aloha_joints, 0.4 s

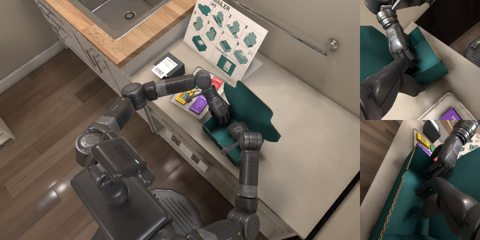R joints 52 14 -40 87 52 -80 -32, 540 -23 800, 12 -7 -99, 30 95 -3, 37, tips 15 21 125, 21 72 125, 4 73 126, -13 73 121, -28 75 109. L joints 70 29 -62 70 98 -75 -62, 548 101 808, 0 -4 -100, 5 100 -4, 18, tips 16 -31 123, 21 -63 125, 4 -65 125, -12 -67 121, -27 -63 109. Torso joints 228. Base. Camera 100 -290 1979, 24 39 -89, 74 -66 -9
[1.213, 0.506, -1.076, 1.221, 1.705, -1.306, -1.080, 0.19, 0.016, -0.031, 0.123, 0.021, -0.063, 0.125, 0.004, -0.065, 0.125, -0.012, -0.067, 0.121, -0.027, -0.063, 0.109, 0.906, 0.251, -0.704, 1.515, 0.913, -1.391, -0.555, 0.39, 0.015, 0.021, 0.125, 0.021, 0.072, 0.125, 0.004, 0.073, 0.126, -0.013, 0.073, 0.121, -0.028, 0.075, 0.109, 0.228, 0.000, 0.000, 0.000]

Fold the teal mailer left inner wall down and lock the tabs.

[1.215, 0.510, -1.071, 1.216, 1.711, -1.313, -1.088, 0.00, 0.020, -0.068, 0.106, 0.020, -0.043, 0.118, 0.004, -0.054, 0.121, -0.012, -0.061, 0.120, -0.027, -0.059, 0.109, 0.902, 0.248, -0.719, 1.497, 0.898, -1.389, -0.558, 0.46, 0.015, 0.021, 0.125, 0.022, 0.087, 0.126, 0.004, 0.073, 0.126, -0.013, 0.073, 0.121, -0.028, 0.076, 0.109, 0.227, 0.000, 0.000, 0.001]
